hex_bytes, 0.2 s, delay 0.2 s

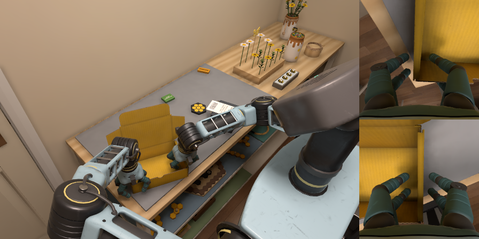R 10 800 612, -11 95 29, 94 0 35, 37, tips 19 -27 131, 19 27 131, -19 27 131, -19 -26 131. L -163 804 492, 0 100 0, 92 0 40, 37, tips 18 27 131, 19 -27 131, -19 -26 131, -19 30 131. Base. Camera 846, 0 69 73, 100 0 0

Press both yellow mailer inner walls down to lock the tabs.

80C8097ED80286D83DB9A80083480D8007B57FF8007C17FF80083A7FF7FD7FE738800800800B838017C17FF8008308068008467FF8007BC7FF800800800
